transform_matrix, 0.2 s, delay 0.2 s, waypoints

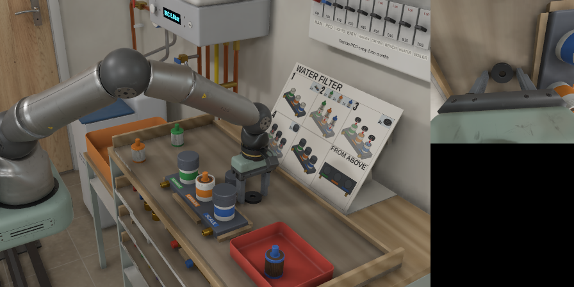R 564 -261 25, 0 0 -100, -100 0 0, 63. Camera -64 -1145 752, 44 76 -47, 86 -50 0
matrix: 0.002 -1.000 -0.001 0.564 -1.000 -0.002 -0.001 -0.261 0.001 0.001 -1.000 0.025; gripper: 0.063

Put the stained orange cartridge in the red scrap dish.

matrix: 0.013 -1.000 0.000 0.555 -1.000 -0.013 -0.002 -0.256 0.002 0.000 -1.000 0.085
